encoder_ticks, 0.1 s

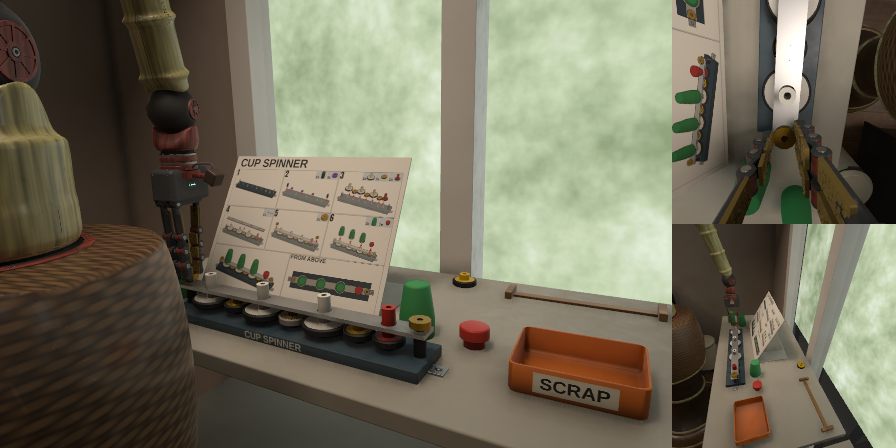R joints -8 6 43 114 1 17 -76, 408 54 88, 0 0 -100, -99 12 0, 27. Torso joints 260. Camera -302 -488 338, 92 33 -21, 33 -94 -4
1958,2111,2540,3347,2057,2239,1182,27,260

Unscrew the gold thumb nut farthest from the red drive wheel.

1957,2110,2541,3345,2054,2243,850,22,260
